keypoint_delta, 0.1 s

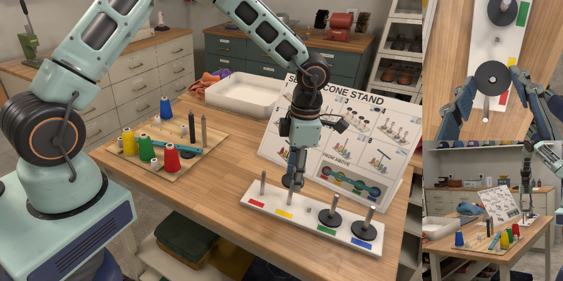R 202 480 563, 0 100 0, -11 0 -99, 56. Base. Camera 597, -1 54 84, 100 3 0

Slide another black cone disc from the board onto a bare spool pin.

R500510500499500487501500513 B500500500
